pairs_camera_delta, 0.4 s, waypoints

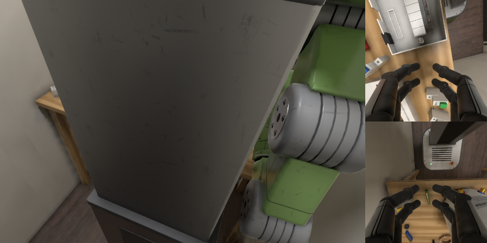R 225 96 695, -9 73 68, -93 -30 20, 25, tips 19 -21 146, 18 20 147, -18 20 147, -18 -20 147. L -357 -131 928, -6 75 66, -60 50 -62, 24, tips 18 20 146, 18 -20 147, -18 -20 147, -18 20 147. Base. Camera 1442, 8 -73 -68

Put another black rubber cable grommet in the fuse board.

R: position x=+0 y=+0 z=+0 rotation rx=+0.0 ry=+0.0 rz=+0.0 grip=+1 thumb thumb_x=+0 thumb_y=+0 thumb_z=+0 index index_x=+0 index_y=+0 index_z=+0 middle middle_x=+0 middle_y=+0 middle_z=+0 ring ring_x=+0 ring_y=+0 ring_z=+0 | L: position x=-27 y=+25 z=-4 rotation rx=+3.4 ry=-29.6 rz=-24.9 grip=+1 thumb thumb_x=+0 thumb_y=+0 thumb_z=+0 index index_x=+0 index_y=+0 index_z=+0 middle middle_x=+0 middle_y=+0 middle_z=+0 ring ring_x=+0 ring_y=+0 ring_z=+0 | base forward=+0 left=+0 turn_left=+0.0
